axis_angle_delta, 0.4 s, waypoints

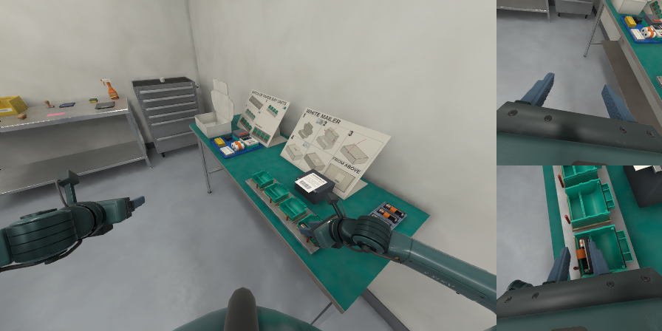R 431 -210 54, 57 32 -76, 49 -87 0, 33. L 433 335 192, 80 16 -58, 19 -98 -1, 83. Base. Camera 116 -3 545, 81 -2 -59, -3 -100 0

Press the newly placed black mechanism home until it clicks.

right position: 0.3 -0.4 -0.8; rotation: 0.31 -0.18 0.93 0.6
left position: 0.0 -0.1 0.0; rotation: -0.69 0.46 -0.56 0.3
base: 0.0 0.0 0.0
